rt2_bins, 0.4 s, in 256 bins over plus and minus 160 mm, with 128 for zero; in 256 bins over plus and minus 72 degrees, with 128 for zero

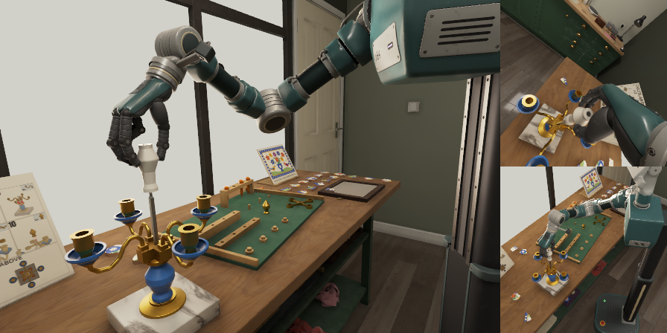R 521 108 332, -2 -4 -100, 53 85 -4, 35, tips 15 22 124, 23 72 125, 6 72 125, -10 43 56, -22 42 51. Base. Camera 248 553 399, 19 -96 -19, -98 -18 -4

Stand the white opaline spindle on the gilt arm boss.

0 128 128 111 128 128 128 202 128 128 128 128 128 128 128 128 128 128 128 128 128 128 128 128 128 128
